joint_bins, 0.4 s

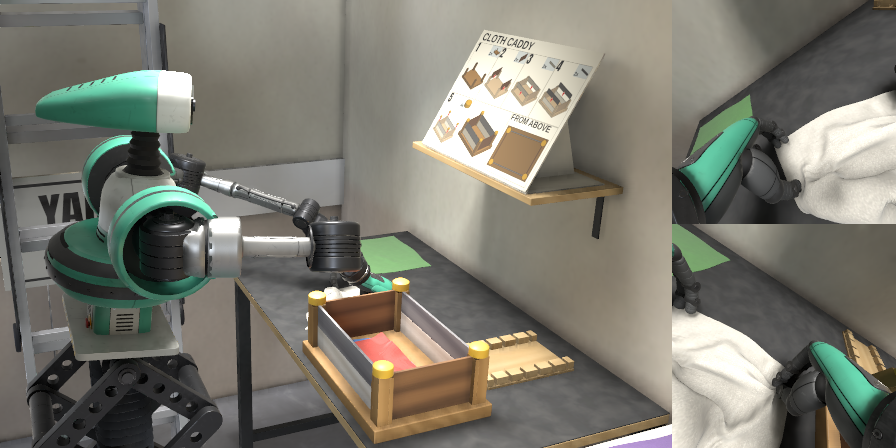R joints 95 13 -113 83 -132 57 -82, 576 44 816, 3 12 -99, 100 -8 2, 0, tips 13 40 121, 24 45 124, 4 50 122, -10 43 56, -22 42 51. L joints 74 56 -85 96 49 -49 57, 586 232 821, 0 -10 -99, -100 -3 0, 58, tips 15 -10 124, 24 -83 125, 6 -84 125, -10 -41 66, -21 -39 60. Torso joints 243. Base. Camera -191 -1497 1660, 37 87 -34, 92 -39 2

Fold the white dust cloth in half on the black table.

128 128 128 128 128 128 128 0 128 128 128 128 128 128 128 128 128 128 128 128 128 128 128 127 127 128 127 127 129 128 154 128 128 128 128 128 128 128 128 128 128 128 128 128 128 128 128 128 128 128
